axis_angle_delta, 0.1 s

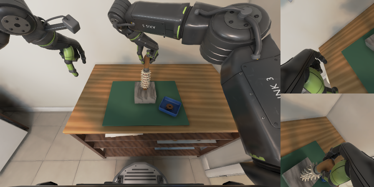R 554 -30 1073, 0 0 -100, 40 -92 0, 20, tips 15 31 123, 24 66 125, 6 65 125, -10 41 57, -21 40 52. L 455 241 1108, -1 1 -100, -100 0 1, 47, tips 15 -4 123, 15 -89 124, 6 -44 74, -10 -41 66, -22 -39 60. Base. Head 0 49. Camera 101 2 1349, 66 0 -75, 0 -100 0

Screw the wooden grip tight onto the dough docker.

right position: 0.0 -0.1 -0.1; rotation: -0.01 0.01 -1.00 4.5; gripper: 0.5; thumb: 0.5 3.2 -1.4; index: -0.3 -1.9 -0.6; middle: -0.1 -1.5 -0.6; ring: -0.1 0.1 -0.1; little: 0.0 0.0 0.0
left gripper: 4.7; thumb: 0.0 0.0 0.0; index: 0.0 0.0 0.0; middle: 0.0 0.0 0.0; ring: 0.0 0.0 0.0; little: 0.0 0.0 0.0
base: 0.0 0.0 0.0
head: 0.1 -0.1
